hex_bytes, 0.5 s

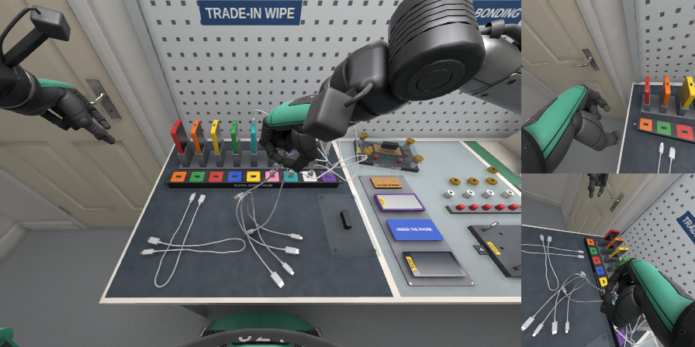R 38 234 232, -1 100 1, -72 -2 69, 0, tips 17 38 107, 20 52 108, 6 45 64, -10 42 58, -22 41 52. L -321 234 329, 23 96 17, 58 0 -82, 26, tips 15 -18 124, 15 -76 125, 7 -44 74, -10 -40 66, -21 -39 59. Base. Head 0 43. Camera 488, 0 74 67, 100 0 0

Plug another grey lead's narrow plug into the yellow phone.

7FC7FD7FC800800800FFC800800800800800800800800800800800800800800800800800800800800800BA5800800800800800800800800800800800800800800800800800800800800
